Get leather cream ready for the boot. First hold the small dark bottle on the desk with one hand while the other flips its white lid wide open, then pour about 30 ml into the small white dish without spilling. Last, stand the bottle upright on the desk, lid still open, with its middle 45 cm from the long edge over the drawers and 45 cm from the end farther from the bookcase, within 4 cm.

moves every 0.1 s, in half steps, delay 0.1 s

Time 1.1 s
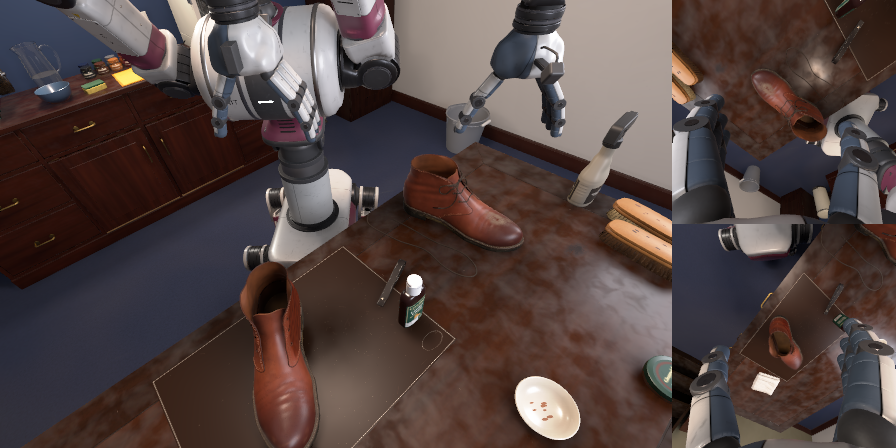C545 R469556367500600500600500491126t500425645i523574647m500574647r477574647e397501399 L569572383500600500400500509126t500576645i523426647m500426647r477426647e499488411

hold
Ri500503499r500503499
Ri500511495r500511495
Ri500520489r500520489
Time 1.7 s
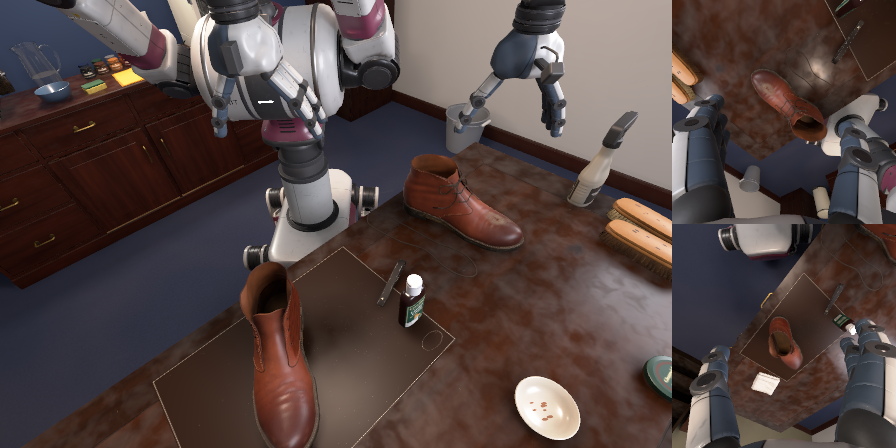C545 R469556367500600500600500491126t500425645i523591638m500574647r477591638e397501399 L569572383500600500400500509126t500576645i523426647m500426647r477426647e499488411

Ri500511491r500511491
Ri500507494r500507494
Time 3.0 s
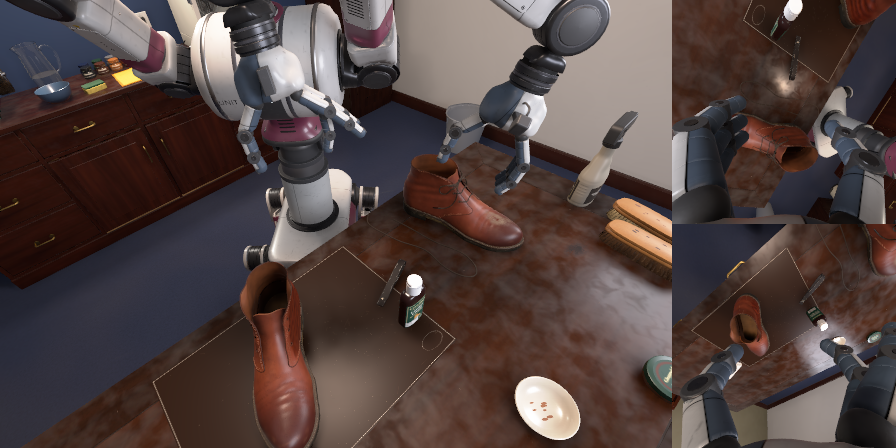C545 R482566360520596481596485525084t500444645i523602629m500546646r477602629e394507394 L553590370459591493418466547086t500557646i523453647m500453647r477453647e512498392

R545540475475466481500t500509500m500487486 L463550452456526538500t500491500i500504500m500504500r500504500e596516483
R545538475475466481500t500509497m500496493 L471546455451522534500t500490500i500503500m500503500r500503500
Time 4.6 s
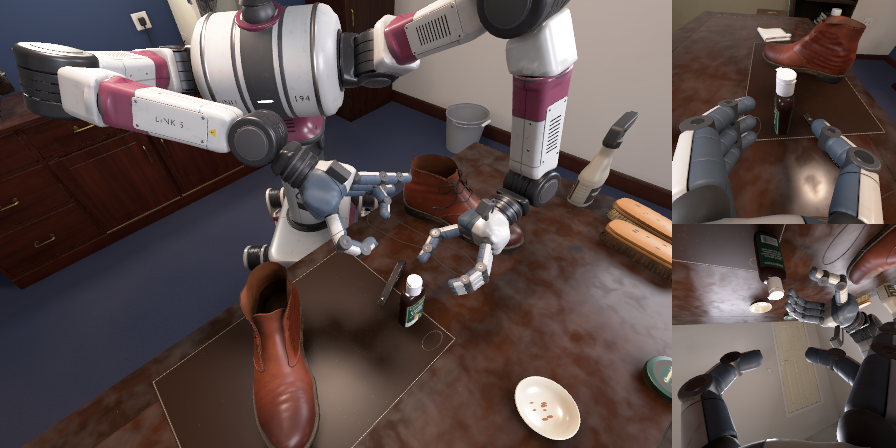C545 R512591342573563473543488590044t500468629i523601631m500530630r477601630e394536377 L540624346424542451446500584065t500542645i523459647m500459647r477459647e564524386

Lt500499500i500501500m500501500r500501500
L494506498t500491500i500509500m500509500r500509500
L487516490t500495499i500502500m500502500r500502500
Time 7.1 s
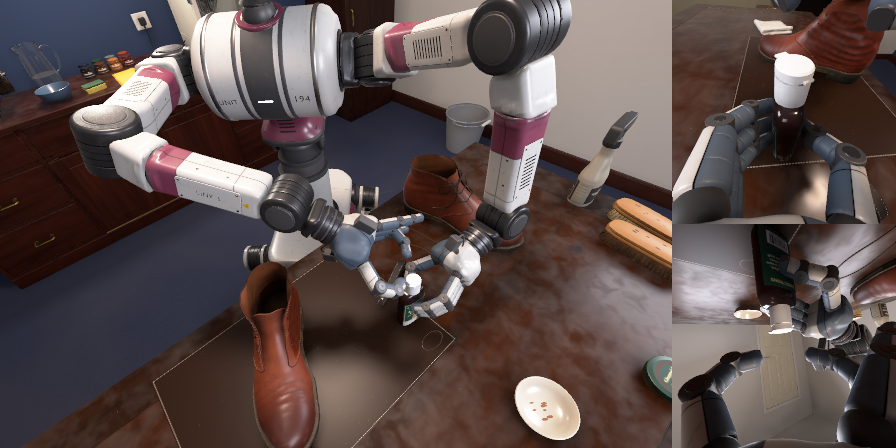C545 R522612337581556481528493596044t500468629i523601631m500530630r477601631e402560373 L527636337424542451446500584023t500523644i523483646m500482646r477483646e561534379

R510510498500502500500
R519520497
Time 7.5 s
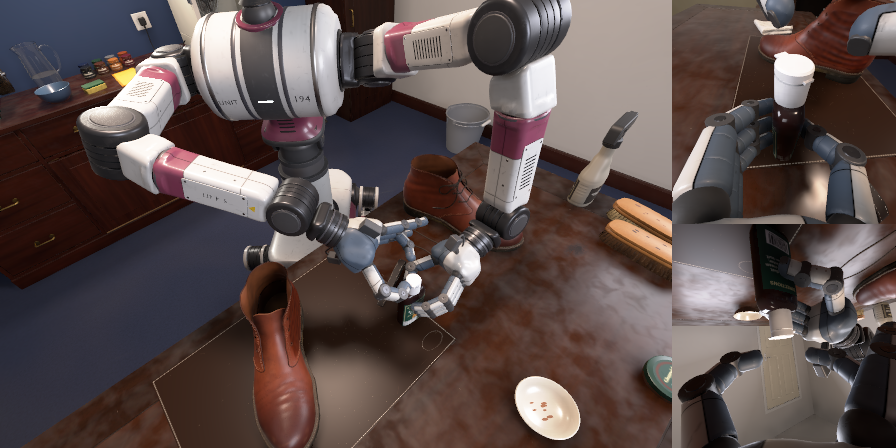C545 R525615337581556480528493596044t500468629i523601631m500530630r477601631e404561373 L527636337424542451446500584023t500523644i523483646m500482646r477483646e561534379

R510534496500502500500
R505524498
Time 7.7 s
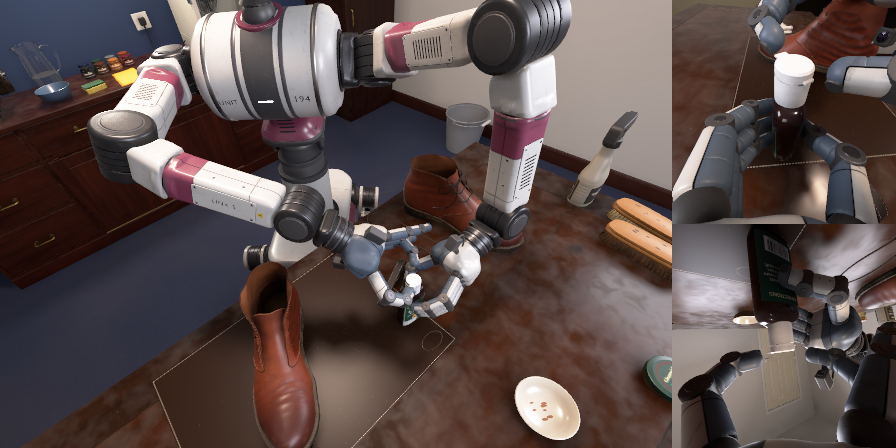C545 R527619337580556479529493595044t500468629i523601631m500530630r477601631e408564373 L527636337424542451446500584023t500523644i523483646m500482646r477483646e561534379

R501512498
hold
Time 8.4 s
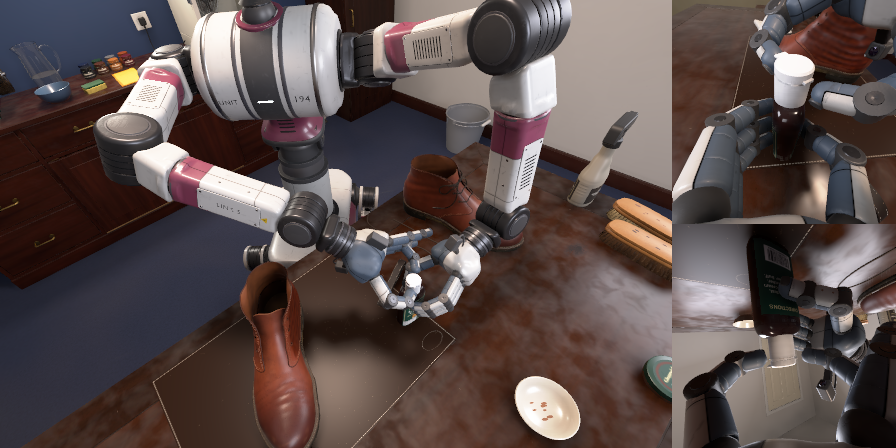C545 R527621337580556479529493595027t500477629i523601631m500522630r477601631e409564373 L527636337424542451446500584023t500523644i523483646m500482646r477483646e561534379

Rt500494499m500499500
Rt500500497i500501499m500492495r500500499
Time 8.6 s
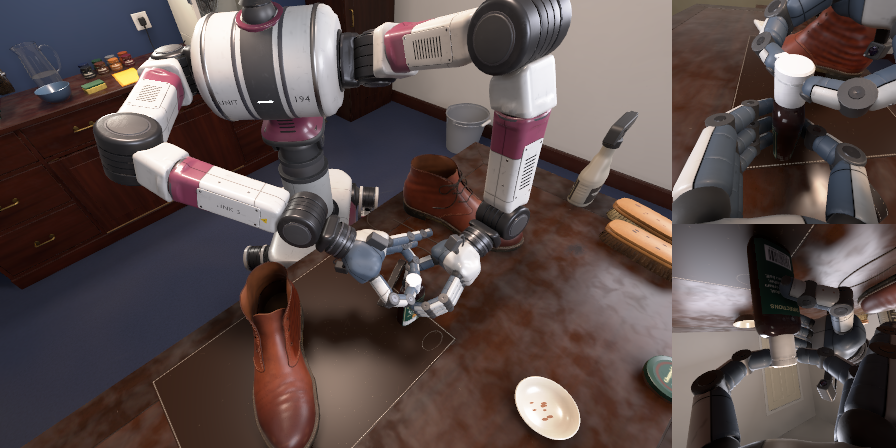C545 R527621336580556479529493595023t500479630i523600631m500519632r477601631e408564373 L527636337424542451446500584023t500523644i523483646m500482646r477483646e561534379

Rt500507494i500498502m500483489r500497502
Rt500514492i500495504m500478486r500494505 Lt500465482
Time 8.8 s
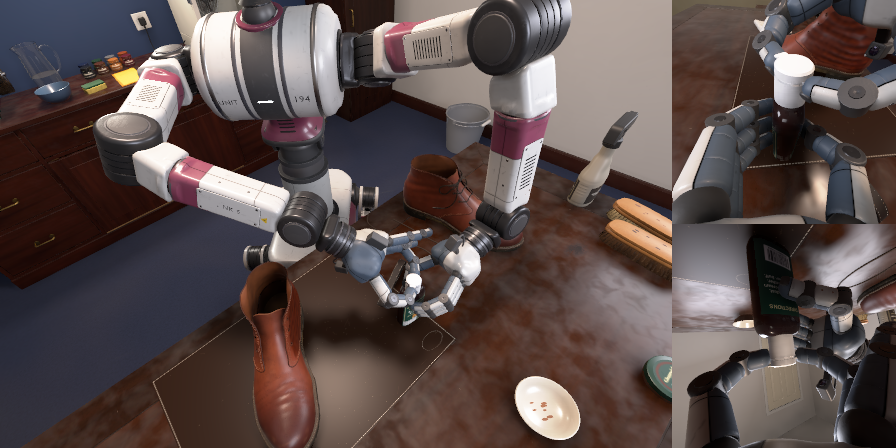C545 R527621337580556479529493595023t500477629i523600632m500517630r477600632e409564373 L527636337424542451446500584023t500523644i523483646m500482646r477483646e561534379

R499500497i500493505m500481488r500494504
Rt500515493i500493505m500478488r500496503
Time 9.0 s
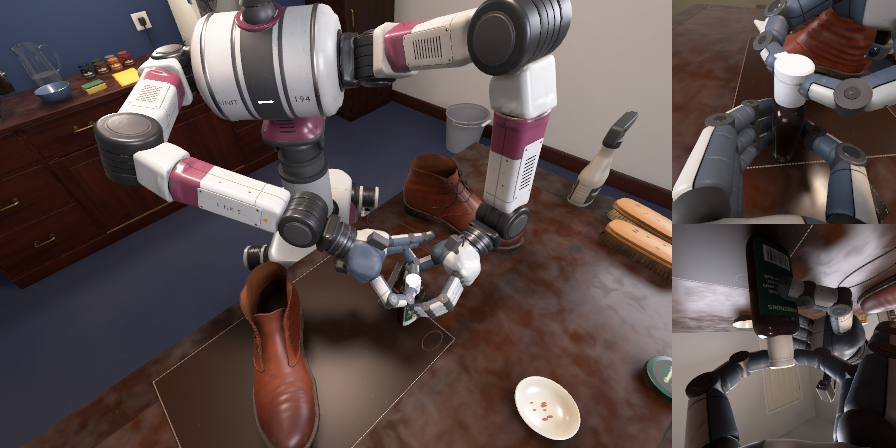C545 R527621337580556479529493595021t500478628i523596635m500516629r477594636e409564373 L527636337424542451446500584023t500523644i523483646m500482646r477483646e561534379

Ri500493505r500497502
Rt500515493i500493504
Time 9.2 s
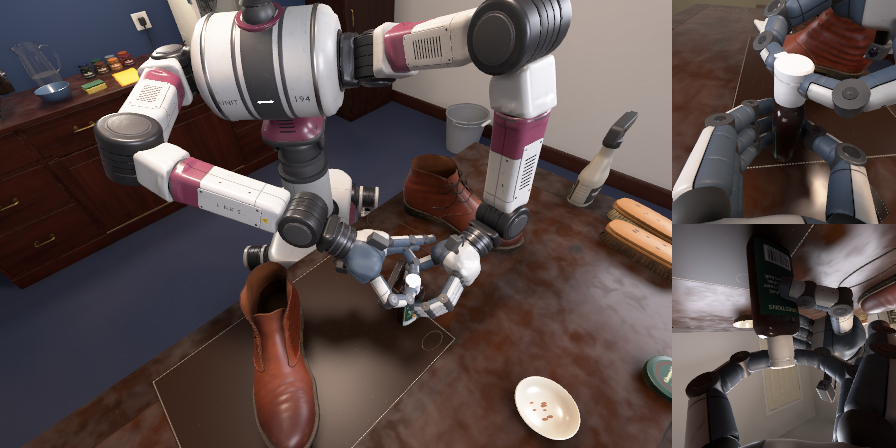C545 R527621336580556479529493595021t500478628i523593637m500516629r477590639e409564373 L527636337424542451446500584023t500523644i523483646m500482646r477483646e561534379

Ri500493504m500477486
hold
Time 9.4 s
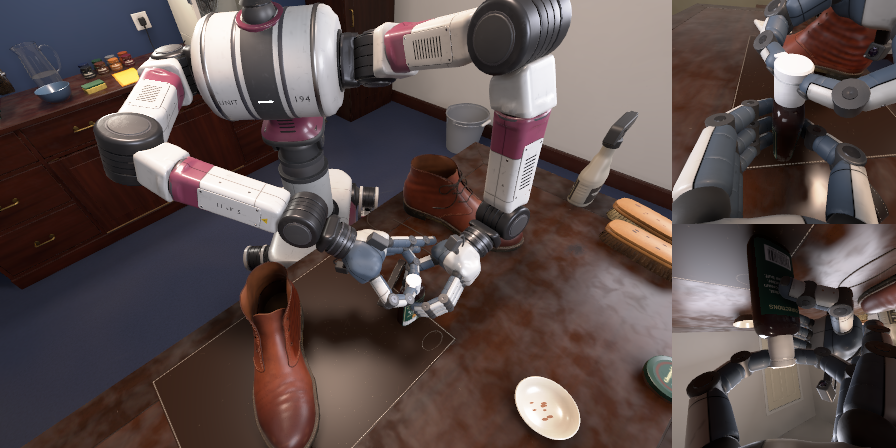C545 R527621336580556479530494595020t500478628i523589640m500516630r477588641e409564373 L527636337424542451446500584023t500523644i523483646m500482646r477483646e561534379

Ri500494503r500502499
hold
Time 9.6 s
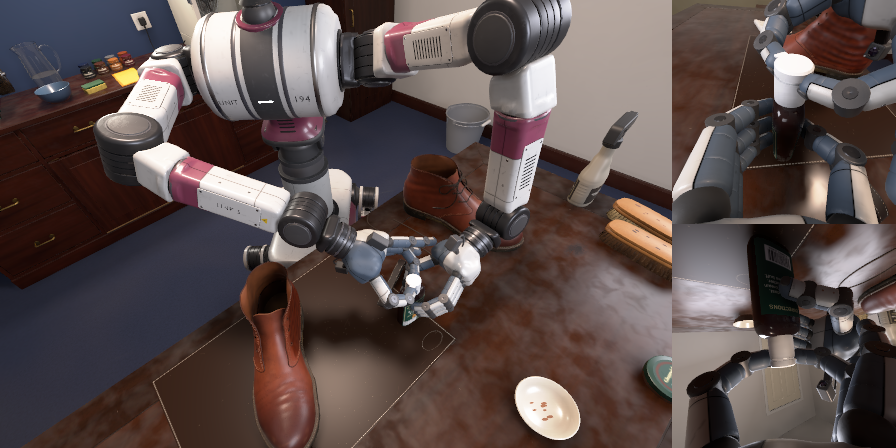C545 R527621336580556479530494595020t500478628i523584642m500516630r477587641e409564373 L527636337424542451446500584023t500523644i523483646m500482646r477483646e561534379

hold
Ri500496502
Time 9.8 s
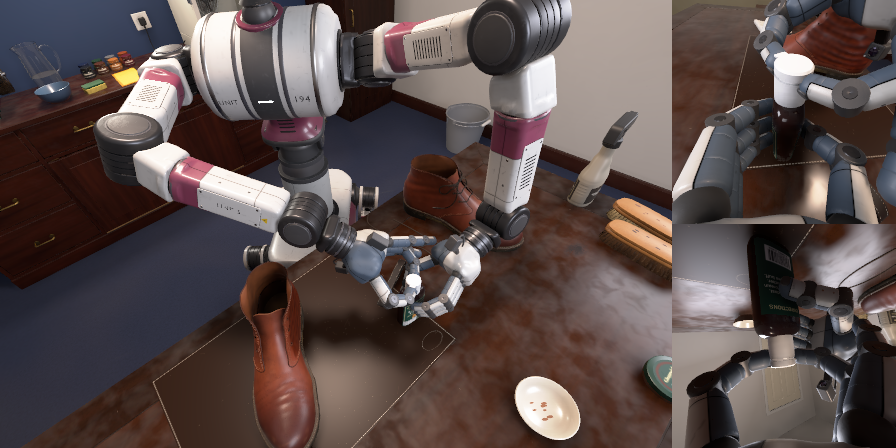C545 R527621336580556479530494595020t500479628i523580644m500516630r477589640e409564373 L527636337424542451446500584023t500523644i523483646m500482646r477483646e561534378

R500498500
R500492500
R500488500
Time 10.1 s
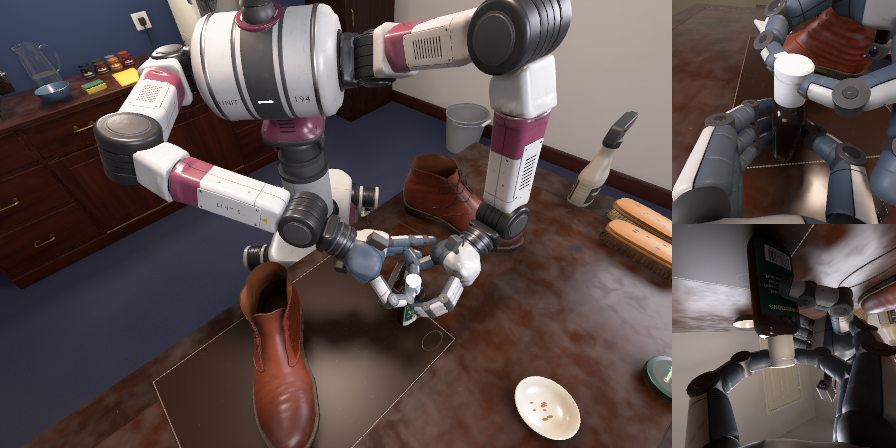C545 R527621336580556479530494595020t500478629i523578645m500516630r477589640e409564373 L527636337424542451446500584023t500523644i523483646m500482646r477483646e561534378

R501482503
R500478504
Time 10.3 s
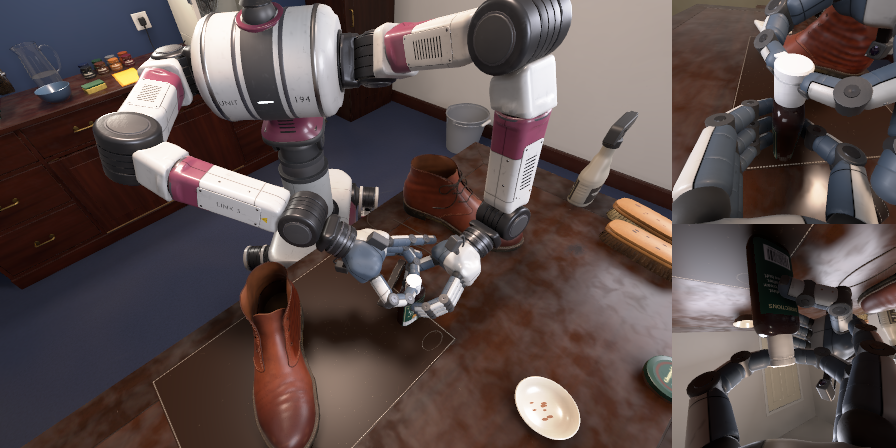C545 R527620336580556479530493595020t500478629i523578645m500516630r477589640e409563373 L527636337424542451446500584023t500523644i523483646m500482646r477483646e561534379

R500476504e494490500
R501476503
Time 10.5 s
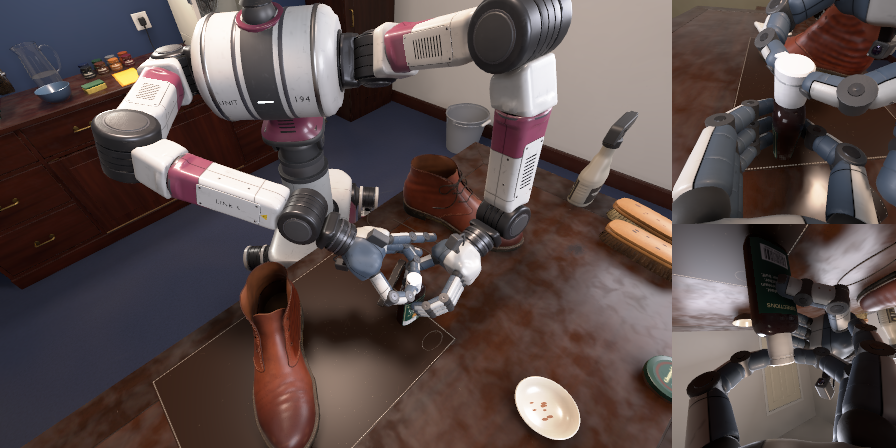C545 R527619337580556479530493595020t500478630i523578645m500515631r477589640e408563373 L527635337423541450446500584023t500523644i523483646m500483646r477483646e561533379

R501474503
R498478504500500500500
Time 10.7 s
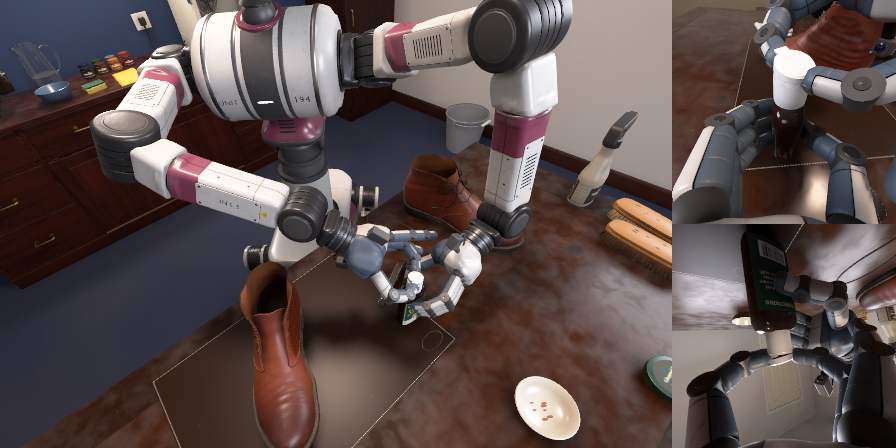C545 R528617337581555479529493595019t500478630i523578645m500515631r477589640e408562373 L527636337424542451446500584023t500523644i523482646m500482646r477483646e561534379

R498492504t500517490m500476484
R494508498t500509497m500487495
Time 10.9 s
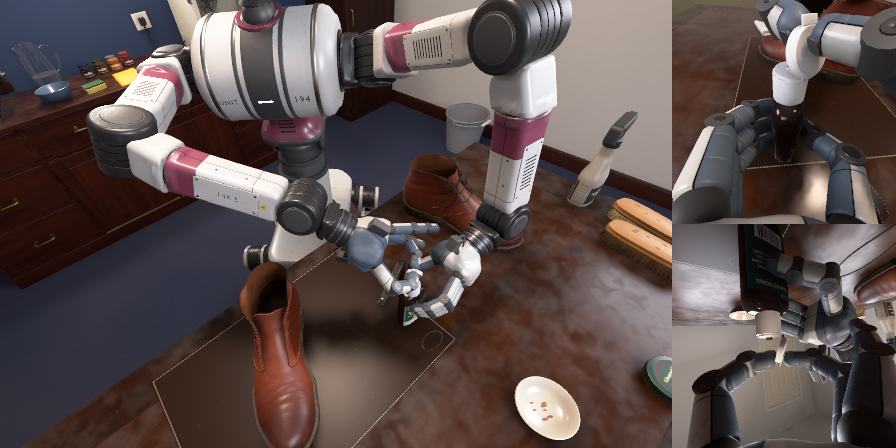C545 R528615338581555479529493595004t500485626i523578645m500507626r477589640e408560373 L527636337424542451446500584023t500523644i523482647m500482646r477483646e561534378

Rt500505499i500499500m500490498
Rt500502500m500493499r500499500
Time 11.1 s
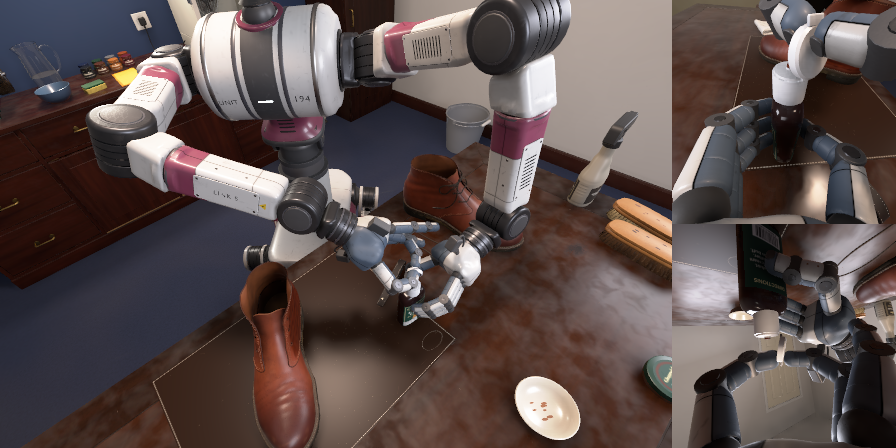C545 R528614338581555479529493595004t500486627i523578645m500508628r477589640e408560373 L527636337424542451446500584023t500523644i523482647m500482646r477483646e561534378

Rm500494498
Rt500502498r500499501
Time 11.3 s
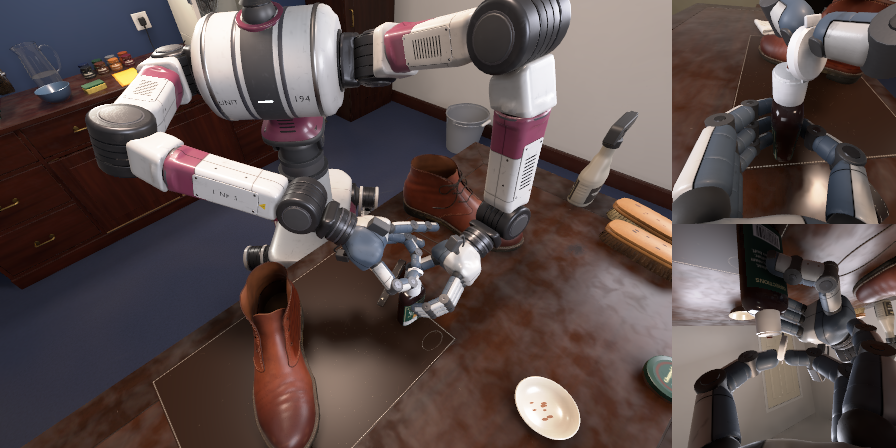C545 R528614338581555479529493595005t500485628i523577645m500508629r477587641e408560373 L527636337424542451446500584023t500523644i523482647m500482646r477483646e561534378

Rt500500499m500497498r500495503
Rt500499499m500498499r500496502
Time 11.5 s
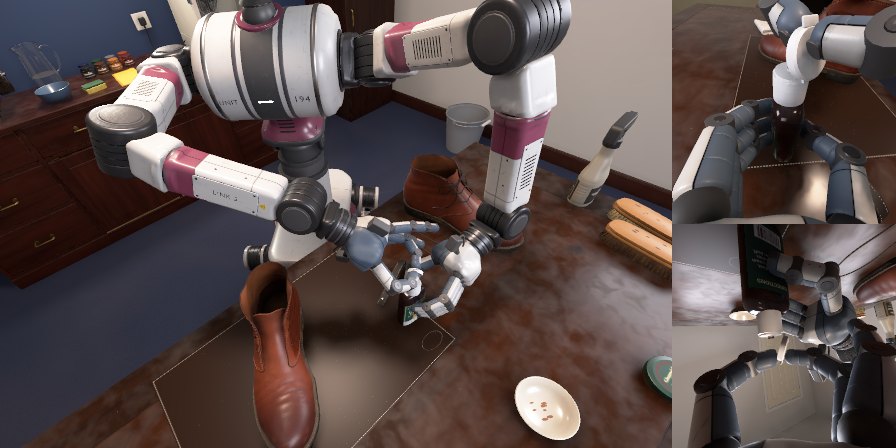C545 R528615338581555479529493595006t500485628i523577645m500509629r477588641e408560373 L527636337424542451446500584023t500523644i523482647m500482646r477483646e561534378

Rt500498500i500503499m500499500r500500499
Ri500506497m500500501r500502498
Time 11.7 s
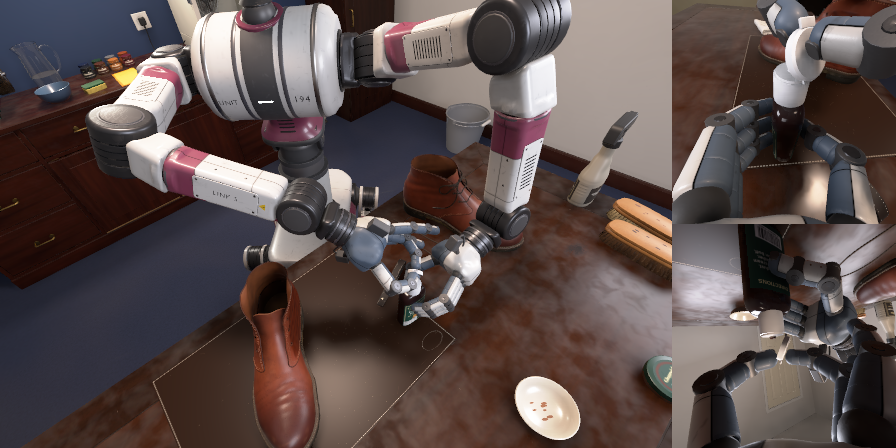C545 R528615338581555479529493595009t500483628i523578645m500509629r477584642e408560373 L527636337424542451446500584023t500523644i523482646m500482646r477483646e561534379

Rt500499500i500509496 L500504500
Ri500510495m500501500r500504498
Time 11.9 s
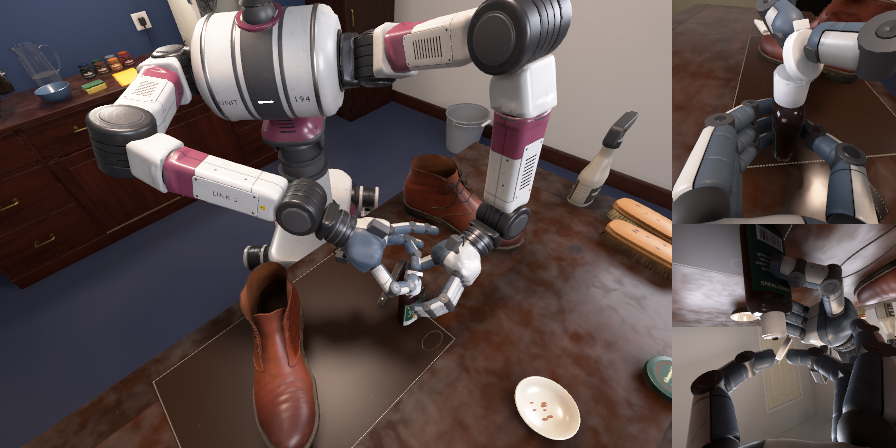C545 R527615338581556479530493595010t500482628i523582643m500510630r477586641e408561373 L527636337424542451446500584023t500523644i523483646m500482646r477483646e561534379

Ri500509494r500506496
Rt500499500i500508495r500507496
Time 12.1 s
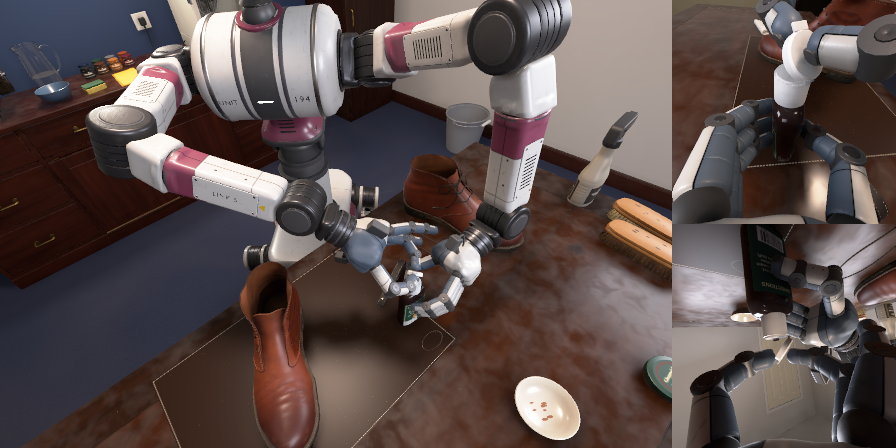C545 R527615338580556479530493595011t500482628i523588640m500511630r477589639e408561373 L527636337424542451446500584023t500523644i523483646m500482646r477483646e561534379

R501502503i500504497r500504498
R504498512t500500501i500498502r500498501
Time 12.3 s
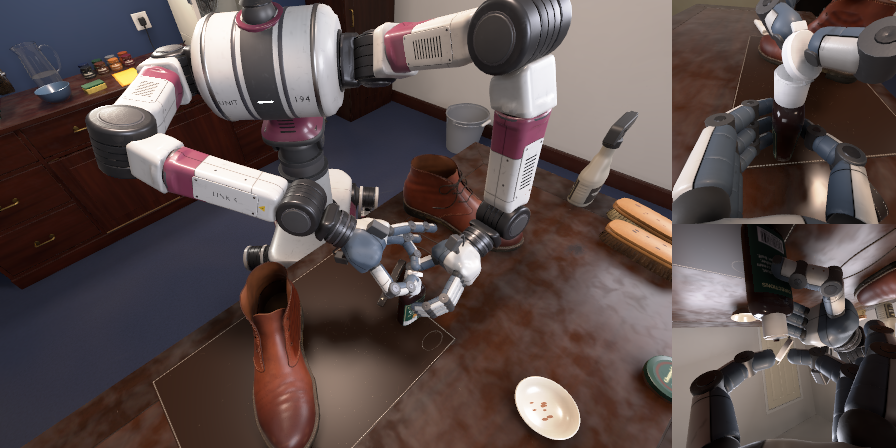C545 R527616338580556479530493595012t500481628i523593637m500511630r477594637e408560373 L527636337424542451446500584023t500523644i523483646m500482646r477483646e561534379

R509496521t500499500i500495504m500501500r500495503
R510496528t500498500m500502500r500497502
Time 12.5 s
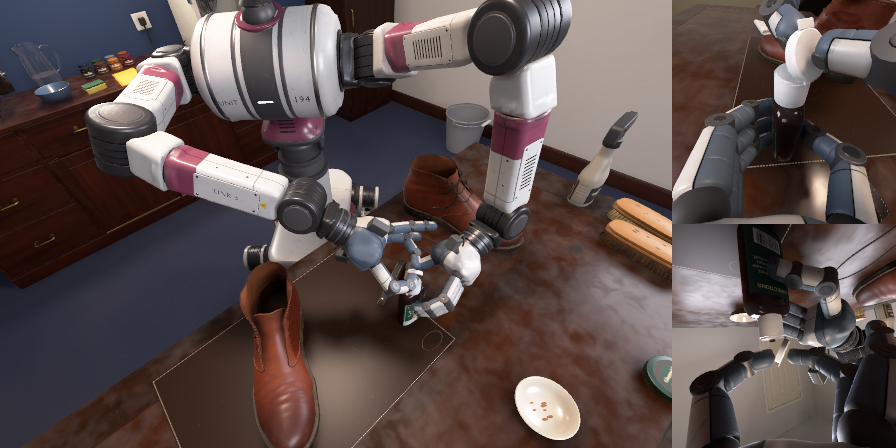C545 R528615340580556479530493595012t500481629i523591639m500511630r477590639e409558373 L527636337424542451446500584023t500523644i523483646m500482646r477483646e561534379

R511500531t500496499m500504500r500498501
R510502528m500504500
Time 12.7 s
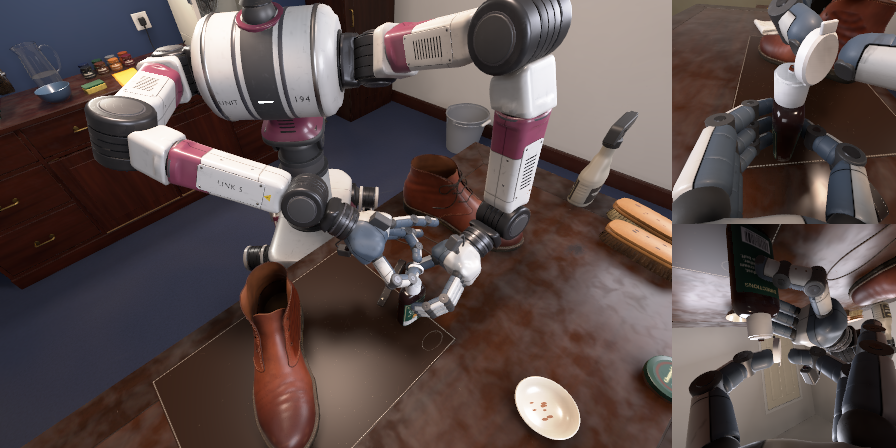C545 R529615343580556479530493595016t500480628i523588640m500513630r477589640e409556374 L527636337424542451446500584023t500523644i523483646m500482646r477483646e561534379

R509506525t500498500i500499500
R505508519t500499500
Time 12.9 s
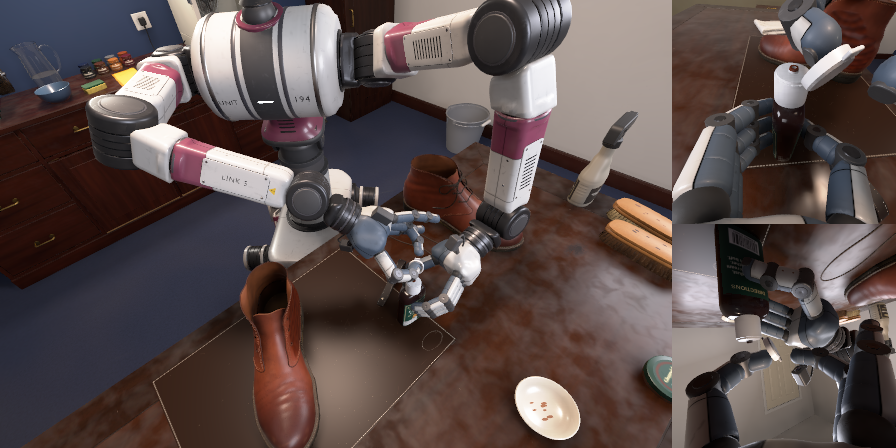C545 R530615345580556479530493595019t500478628i523588641m500515630r477588640e410557374 L527636337424542451446500584023t500523644i523483646m500482646r477483646e561534379

R504506512i500499500
R503504508t500502500i500508495m500502500r500506496
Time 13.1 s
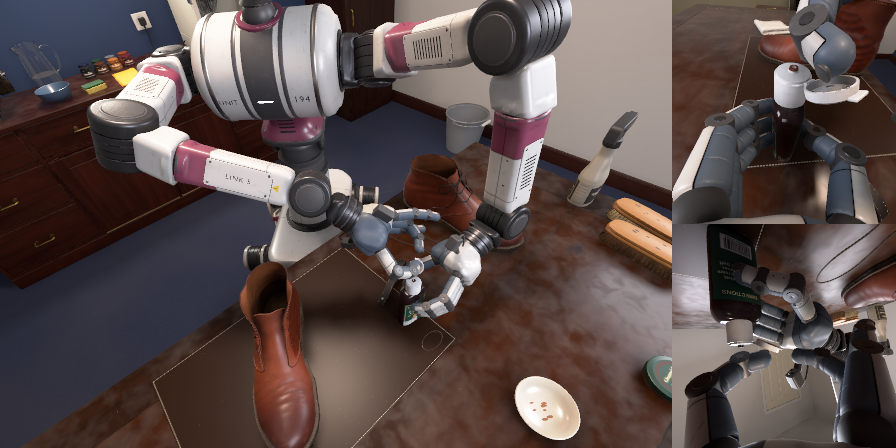C545 R530616347580556479530493595021t500477628i523583644m500516630r477588640e409559373 L527636337424542451446500584023t500523644i523483646m500482646r477483646e561534379

R500496506r500508495
R488464508t500503501i500510494
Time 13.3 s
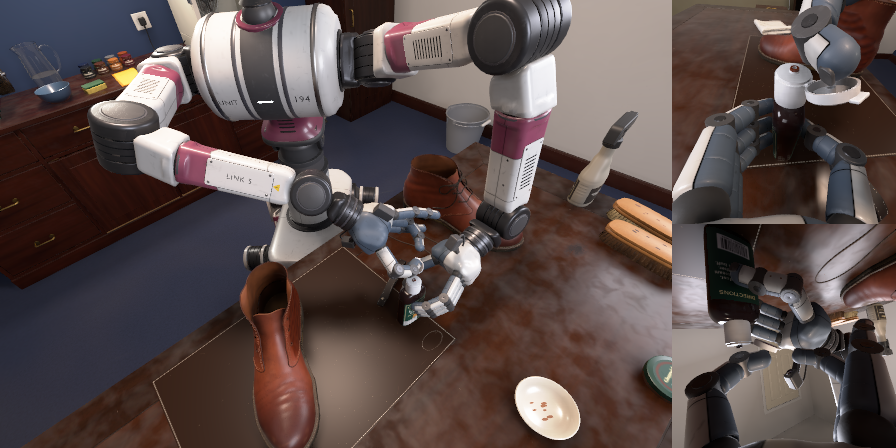C545 R530616348580556479530493595022t500478628i523588641m500517630r477592637e409559373 L527636337424542451446500584023t500523644i523483646m500482646r477483646e561534379

R480440507
R483454504i500504497r500504497
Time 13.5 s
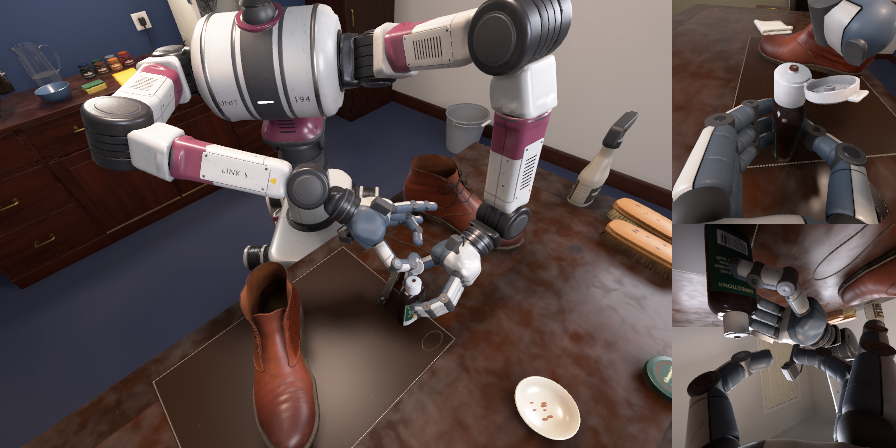C545 R529611349580556479530493595020t500479629i523591638m500517630r477595635e408557373 L527636337424542451446500584023t500523644i523483646m500482646r477483646e561534379

R495484502i500507494r500505496
Ri500508493r500505496
